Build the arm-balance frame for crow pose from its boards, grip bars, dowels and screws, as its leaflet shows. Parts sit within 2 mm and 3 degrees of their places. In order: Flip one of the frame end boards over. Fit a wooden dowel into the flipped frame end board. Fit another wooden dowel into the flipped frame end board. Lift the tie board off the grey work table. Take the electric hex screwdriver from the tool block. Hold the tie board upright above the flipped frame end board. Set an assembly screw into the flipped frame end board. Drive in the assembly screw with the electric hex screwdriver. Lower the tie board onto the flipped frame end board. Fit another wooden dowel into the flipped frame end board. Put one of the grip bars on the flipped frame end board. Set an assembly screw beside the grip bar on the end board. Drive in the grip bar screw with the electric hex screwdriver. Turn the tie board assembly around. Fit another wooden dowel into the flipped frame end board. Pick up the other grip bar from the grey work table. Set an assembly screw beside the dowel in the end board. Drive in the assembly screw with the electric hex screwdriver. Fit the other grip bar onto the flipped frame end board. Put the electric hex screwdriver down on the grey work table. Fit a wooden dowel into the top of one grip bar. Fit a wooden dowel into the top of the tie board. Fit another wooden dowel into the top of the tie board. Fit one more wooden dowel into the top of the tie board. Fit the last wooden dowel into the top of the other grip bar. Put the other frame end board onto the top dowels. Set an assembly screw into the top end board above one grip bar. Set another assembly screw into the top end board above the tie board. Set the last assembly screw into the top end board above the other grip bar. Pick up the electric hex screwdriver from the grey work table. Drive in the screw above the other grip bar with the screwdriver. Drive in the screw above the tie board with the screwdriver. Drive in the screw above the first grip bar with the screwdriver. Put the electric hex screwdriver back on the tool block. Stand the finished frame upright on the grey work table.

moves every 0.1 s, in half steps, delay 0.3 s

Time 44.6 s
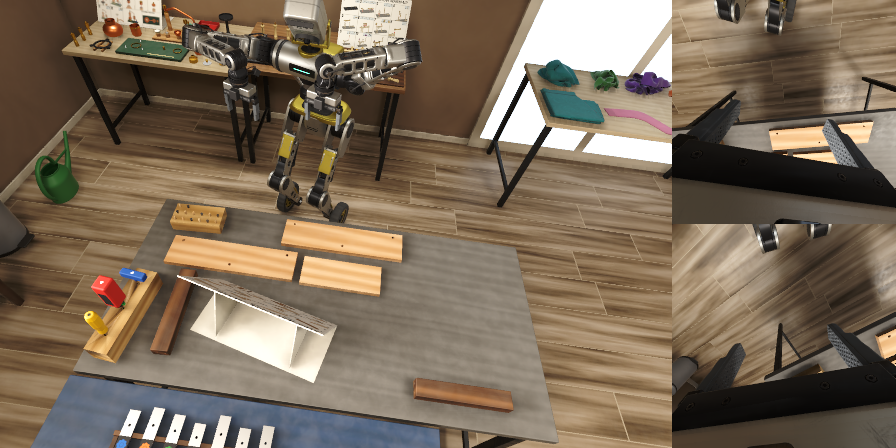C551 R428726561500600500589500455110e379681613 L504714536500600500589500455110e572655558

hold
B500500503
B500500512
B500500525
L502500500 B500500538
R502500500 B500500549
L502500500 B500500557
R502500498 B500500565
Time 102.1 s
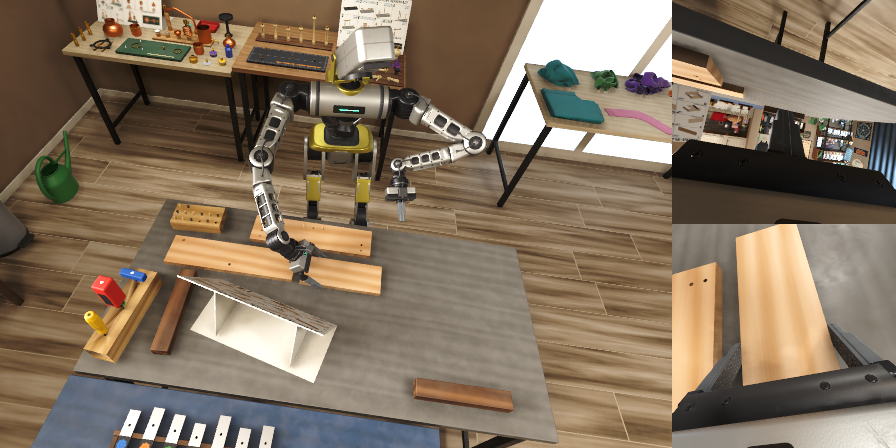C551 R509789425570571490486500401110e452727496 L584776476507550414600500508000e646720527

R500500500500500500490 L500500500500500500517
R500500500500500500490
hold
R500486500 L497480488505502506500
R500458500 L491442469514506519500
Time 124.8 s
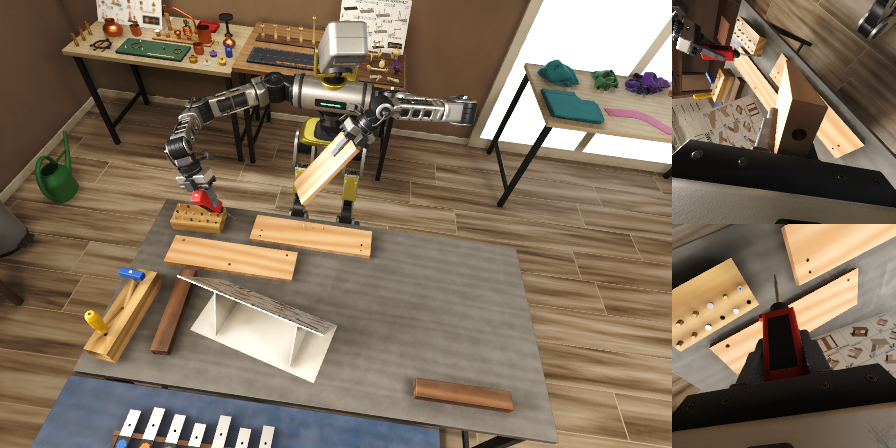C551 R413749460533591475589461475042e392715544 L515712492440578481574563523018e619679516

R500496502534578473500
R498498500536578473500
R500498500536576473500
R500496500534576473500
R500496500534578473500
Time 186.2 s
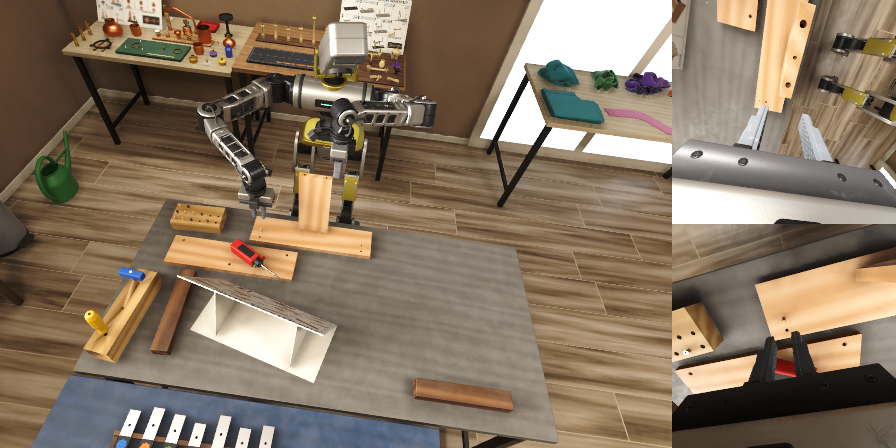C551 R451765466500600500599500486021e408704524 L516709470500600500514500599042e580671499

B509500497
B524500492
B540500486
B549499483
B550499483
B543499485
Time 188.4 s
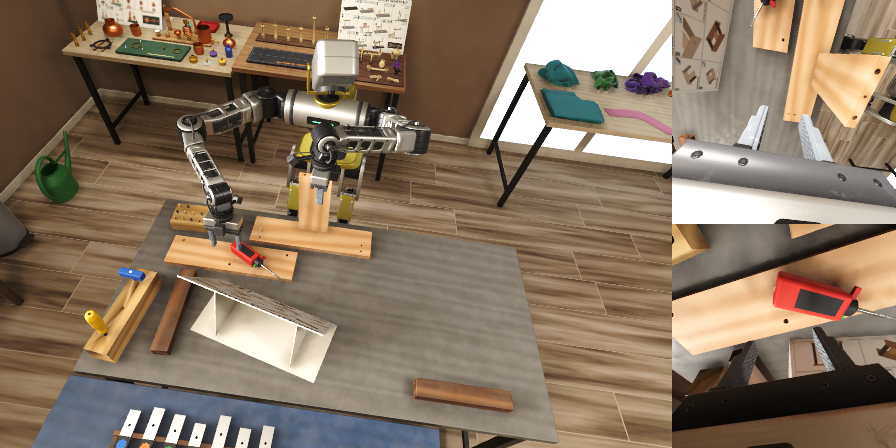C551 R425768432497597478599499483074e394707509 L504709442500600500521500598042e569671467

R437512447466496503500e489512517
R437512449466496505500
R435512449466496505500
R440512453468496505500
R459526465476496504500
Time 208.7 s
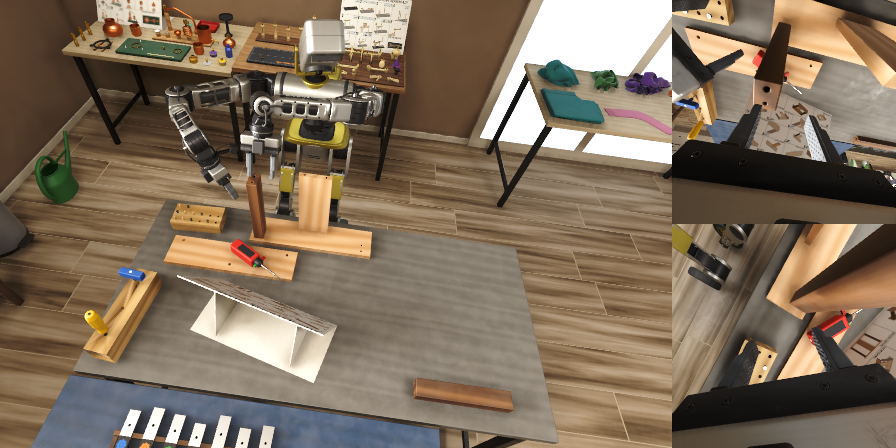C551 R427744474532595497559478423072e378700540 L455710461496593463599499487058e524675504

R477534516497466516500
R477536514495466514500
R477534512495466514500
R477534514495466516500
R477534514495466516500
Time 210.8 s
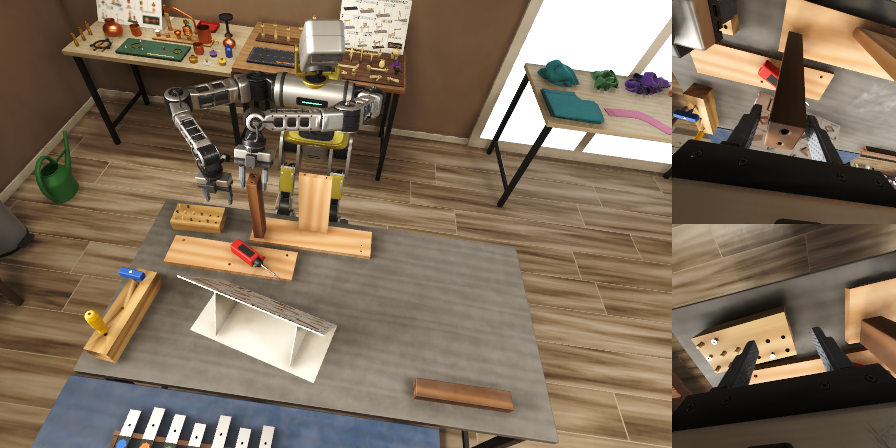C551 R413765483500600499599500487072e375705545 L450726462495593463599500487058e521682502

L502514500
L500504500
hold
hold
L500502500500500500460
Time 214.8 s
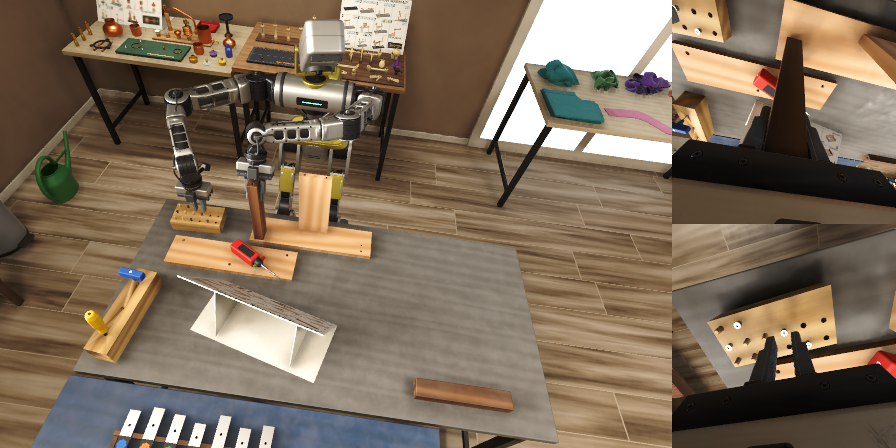C551 R395773478499600500599501487020e375708546 L450737462495593463599500487036e523687500

R502530500500500500500
R502518500
hold
hold
R498500500500500500480 L508490499501500506500
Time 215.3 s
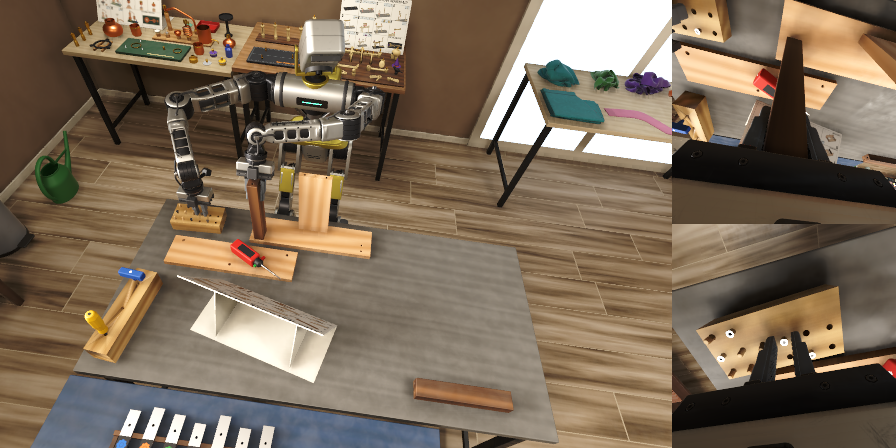C551 R395779478500600501599500486020e375710545 L450737462495593463599500487036e523687500

R498496500 L518470498501500510500
R500476500e498484502 L536438495504500518500e565468488
R502454500 L550414494504500526500e591462488
R502446500 L560408493504500528500e602470491
R500446500 L564412492504500528500e600480495
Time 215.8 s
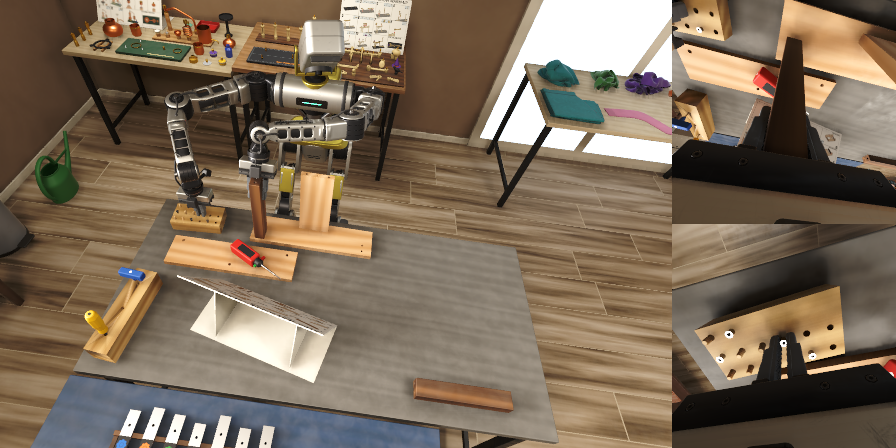C551 R395779478500600501599500486009e375710545 L452733462492593464599504487036e526686499

R502442500 L567414490504500528500e600486499
R508440499500500496500 L570416492503500530500e601490505
R524446496499500488500 L574418492503500530500
R543456492498500478500 L576422491505500530500
R561462487495500470500 L580428491505500530500
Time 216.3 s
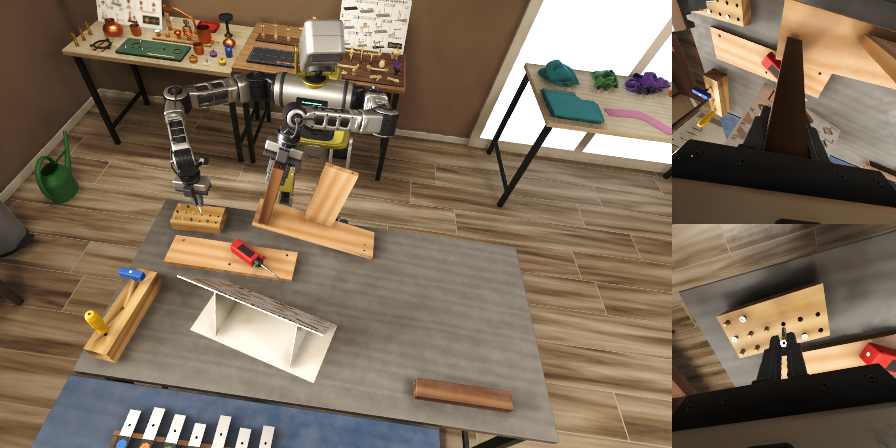C551 R395764477501600500599500486009e374705546 L469711459471590467596526487036e550679497

R569466484495500466500 L582434491502500528500
R573468484497500464500 L584440491502500528500
R573466484495500464500 L585444488504498528500
R573464484495500464500e505502492 L589448488504498528500e571520530
R573464486495500462500e505502492 L591454490502500528500e569524532
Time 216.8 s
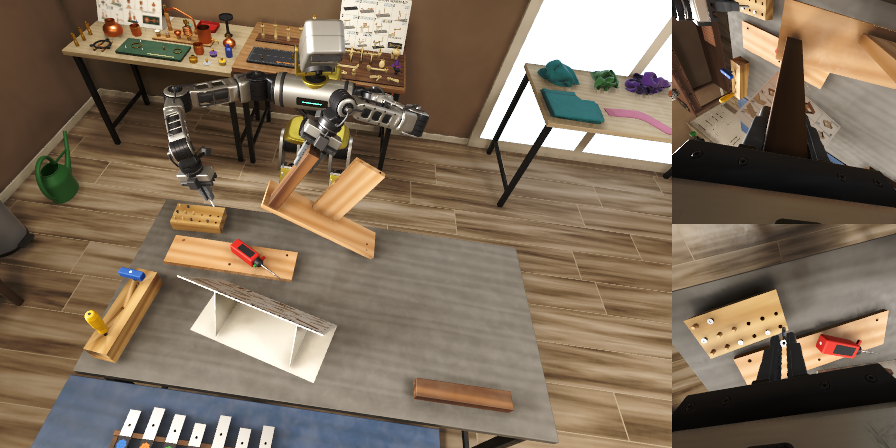C551 R410752474525597497596475487009e375703545 L491693457450581469586549488036e575681500

R573464486495500462500 L593458490502500528500e563528533
R571464486495498464500 L593464488502500528500e557528533
R569464484497498464500 L595468488502498528500
R569462484497500462500 L599472487502498528500
R571462484495500462500 L599478487502498528500
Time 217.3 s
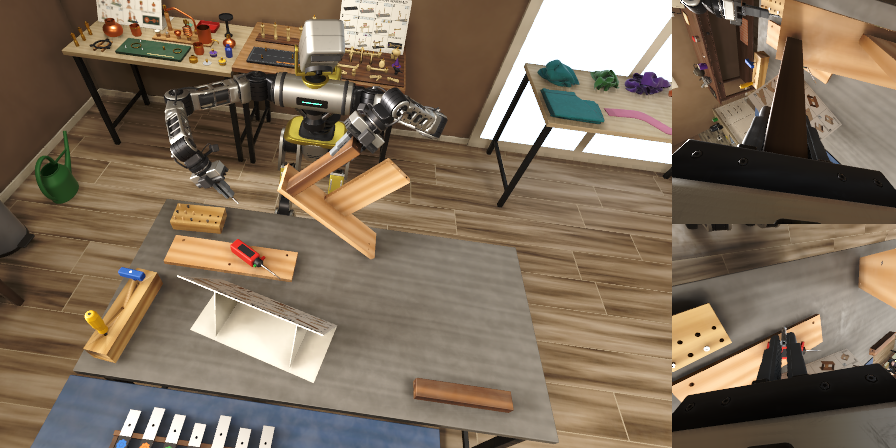C551 R430743470556583493582444489009e377705542 L515681453432568472572568490036e593687508

R571462484495500464500 L599484487504498528500
R569462486495500464500 L599490487504498528500
R567460484495502464500 L599494487502498528500
R569460484495500464500e515520483 L599498487502498526500e522516522
R569460484495500464500e516522480 L597504487502498526500e518514517
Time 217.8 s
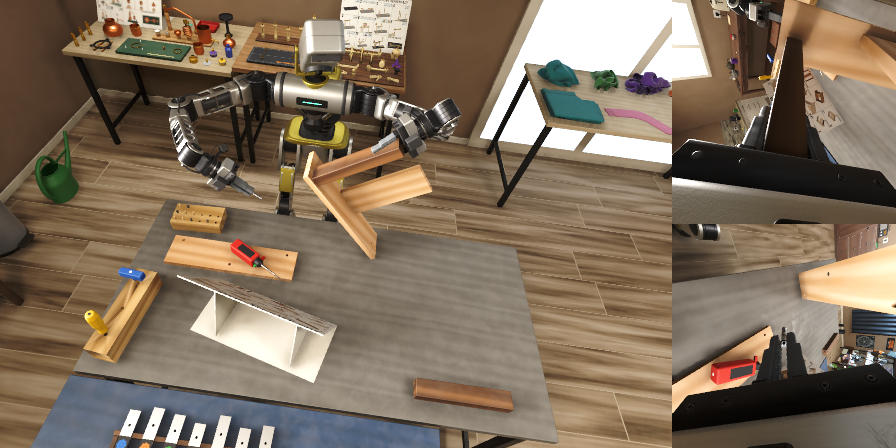C551 R449732465580559491558419492009e380709538 L542675450418551474554584493036e604694516

R567460484495500462500e520532480 L579506489502498522500e511512511
R565460486495500462500e528548477 L554506493501498516500
R563460484495502464500e536560477 L524506496
R563460484495502464500e544566476 L506502497
R565458484497500462500e554566475
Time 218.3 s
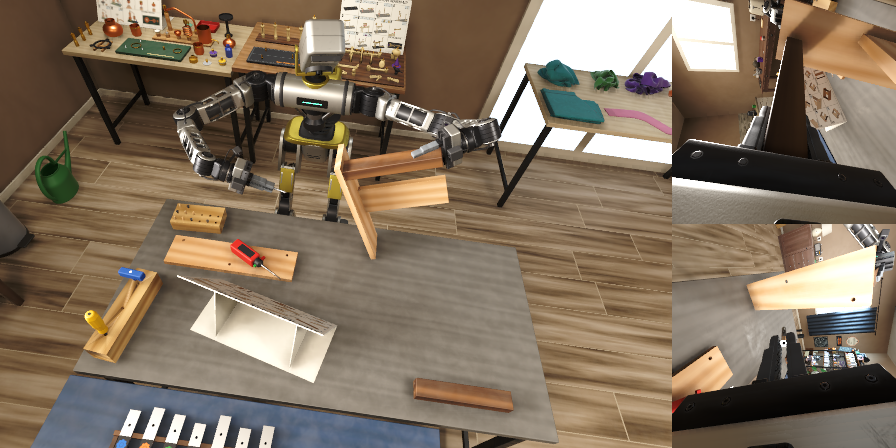C551 R467721461595528489527404496009e384716533 L567675447409533474535593495036e609698520

R563460484497500462500e562566474
R563460486495500464500e566560478 L498502500
R563460486495502464500e574556479 L498502500500502502500
R561458485495502464500e578546479
R561462485495500468500
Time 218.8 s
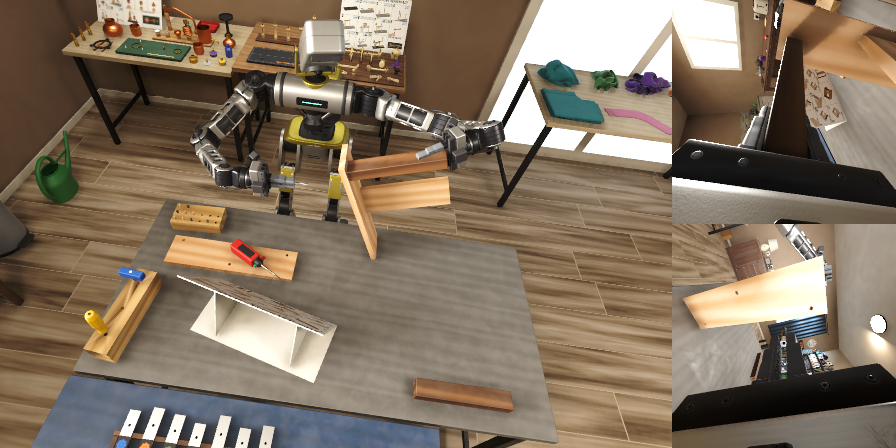C551 R485710457599493488493400500009e398733526 L569675447409532474534594495036e609698520

R561466489498500478500
R557474491499500488500
R534484495
hold
hold
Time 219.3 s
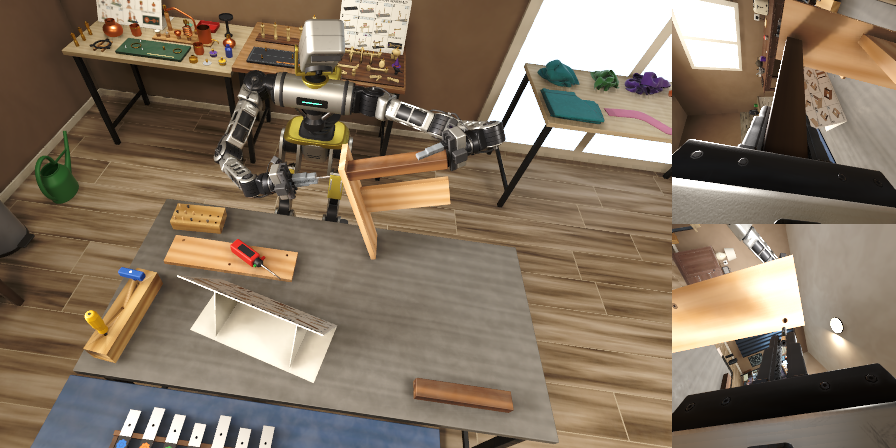C551 R502700453594467489467406504009e417743520 L569675446409532474534594495036e609698520

R500500502
hold
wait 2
R506500499500500498500
R512498499
R516498499500500498500
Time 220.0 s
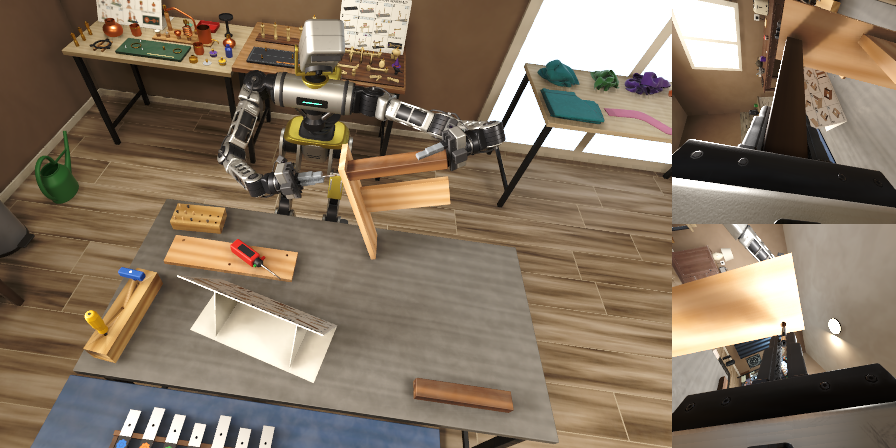C551 R504699453593466489466406504009e421743518 L569675446409532474534594495036e609698520

R516498499
R516496499
R518492498
R518492496
R518492496
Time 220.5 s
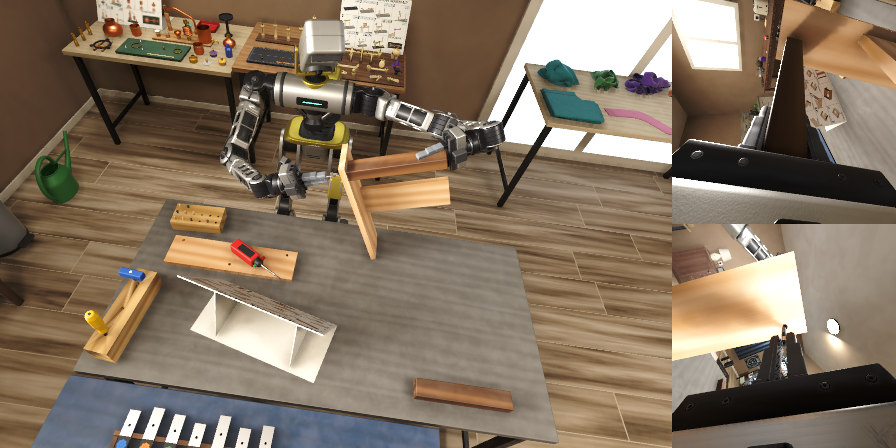C551 R508698452593465489465406504009e424743518 L569675446409532474534594495036e609698520

R520494498
R518494498
R510496499
hold
hold
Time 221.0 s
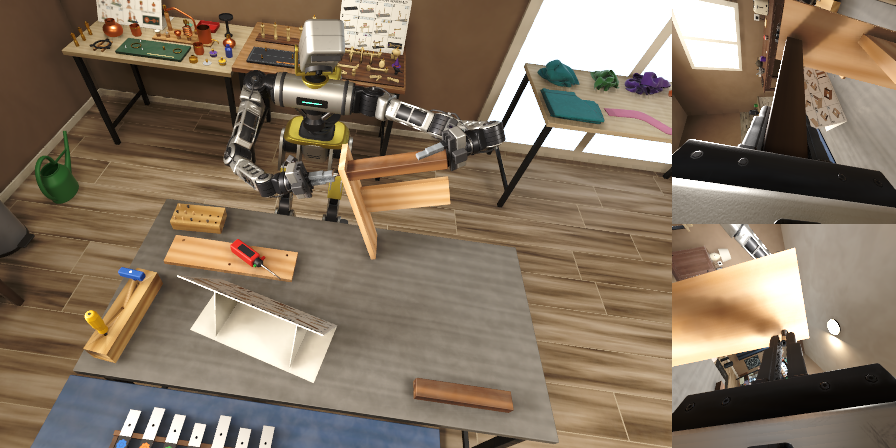C551 R513696452593465489465406504009e427741516 L569675446409532474534594495036e609698520

R502498500500500500540
R502498500500500500540
R502500502500500498540
R500500500500500500521
R500500500
hold
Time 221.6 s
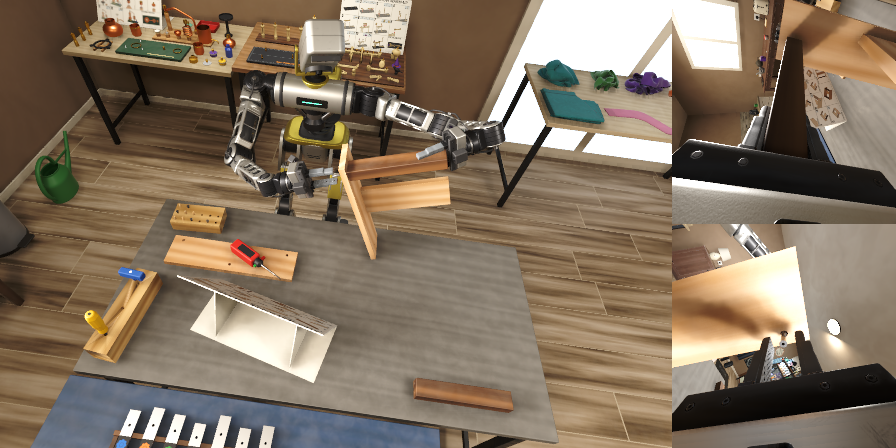C551 R514696452593465489465406504045e428741516 L569675446409532474534594495036e609698520

R496502500
R476508502
R458516506
R462514503
R476510502502498500500
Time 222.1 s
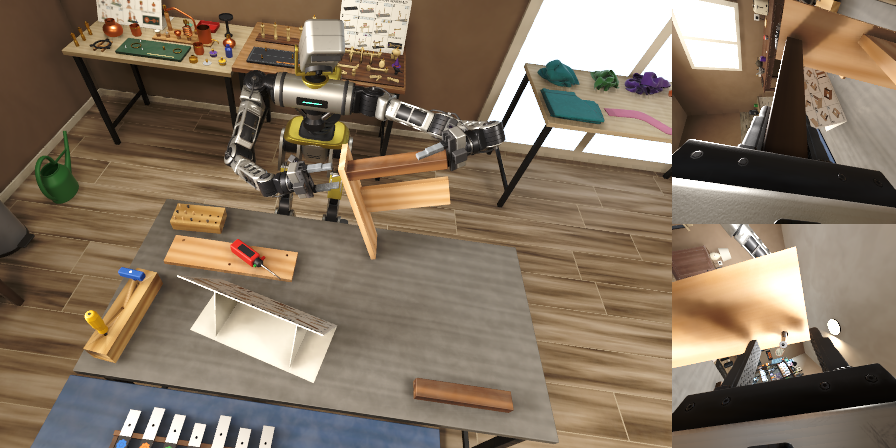C551 R513696452593465489465406504066e428741516 L569675446409532474534594495036e609698520

R476524496514500503500
R463540489529504506500
R457546488537506507500
R457548488539506509500
R457548488537504509500
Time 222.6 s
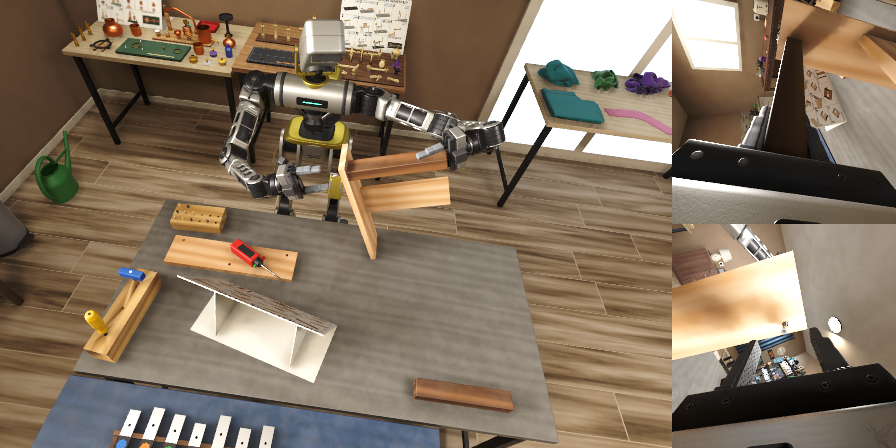C551 R505701452593466487466406500066e422744519 L569675446409532474534594495036e609698520

R457548488537504509500
R457548488537504509500
R457548488537506507500
R457550490537506507500
R457550490537504509500
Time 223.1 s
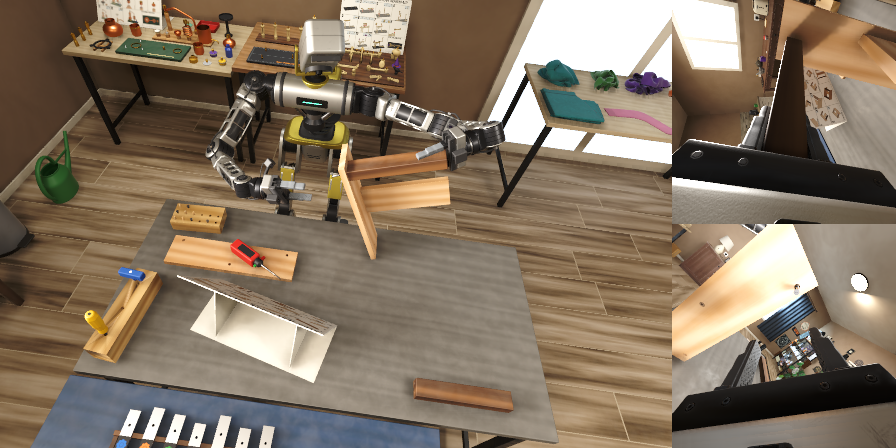C551 R493714449594480473472409468066e408744525 L569675446409532474534594495036e609698520

R455548490537504509500
R455548490537506507500
R455548490535510505500
R457548488535512505500
R457548488534514503500
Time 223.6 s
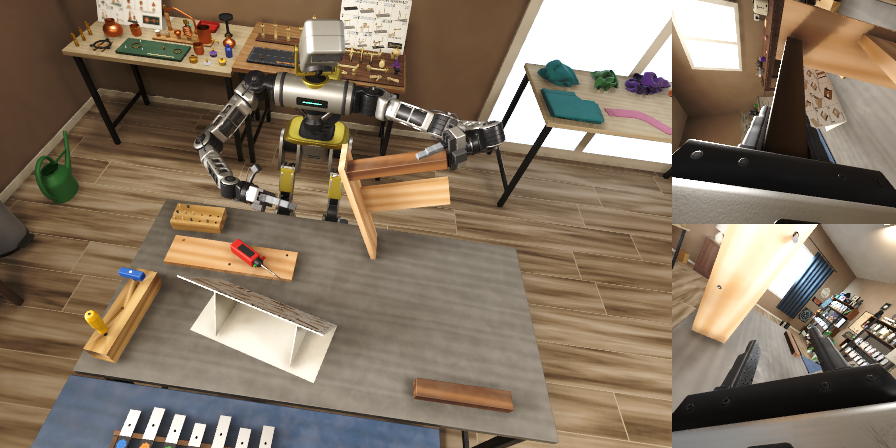C551 R480727446593498465476424440066e398739529 L569675446409532474534594495036e609698520

R455548488534516503500
R453548490532518503500
R453548488532518501500
R455548488532520501500
R455548488532520501500
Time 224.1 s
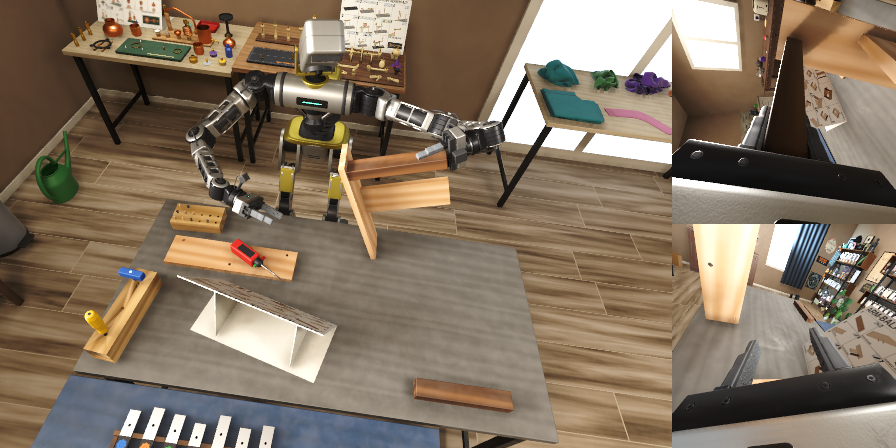C551 R468741443589515456470447421066e391735533 L569675446409532474534594495036e609698520

R455548490532518501500e486476503
R453548490534520501500
R453548490534520501500
R453548492532520501500
R453548492532520501500
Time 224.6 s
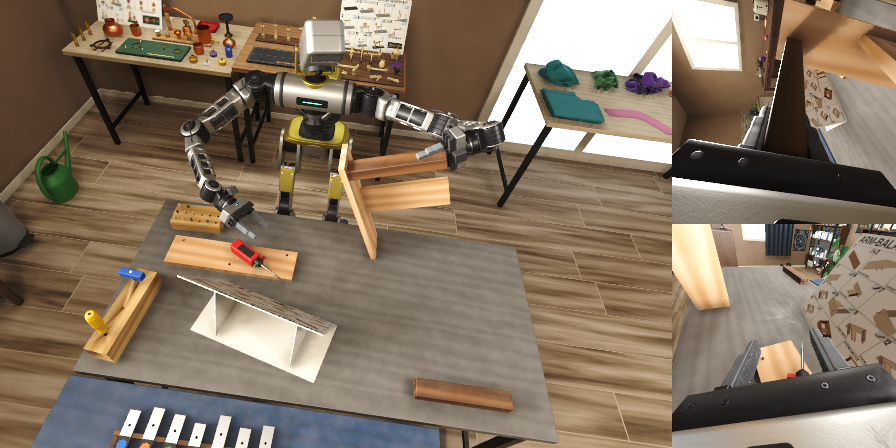C551 R455754440580531448455472415066e386731536 L569675446409532474534594495036e609698520

R457546492530518501500
R475528494518510502500
R492510499
hold
R500500500500500500500
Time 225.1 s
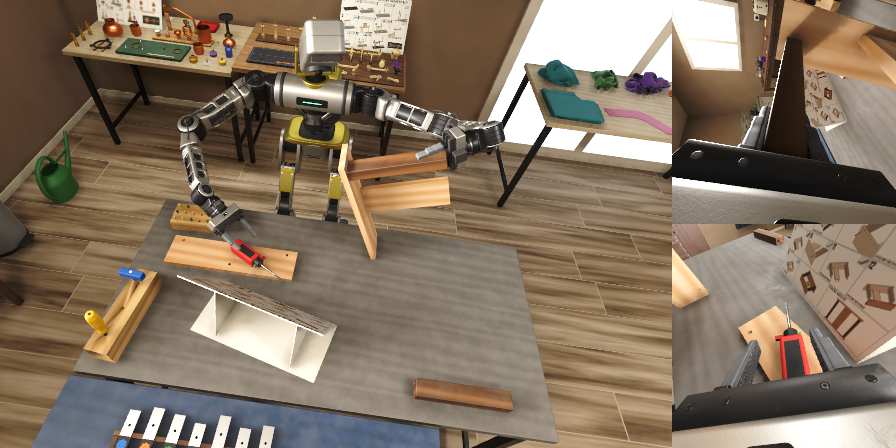C551 R443767437569547446440498420066e385726535 L569675446409532474534594495036e609698520

hold
hold
hold
hold
hold
hold
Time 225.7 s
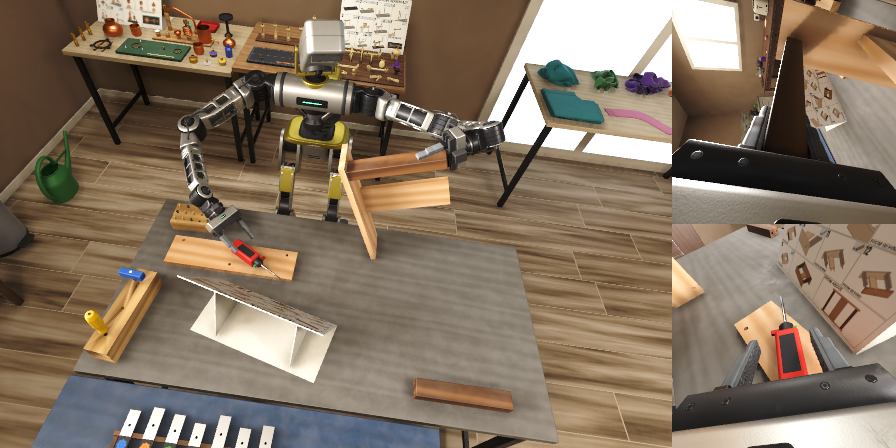C551 R442768437569549446439500421066e385726535 L569675446409532474534594495036e609698520

R502520498502500500500
R505542493
R507550493
R507544493
R507542493
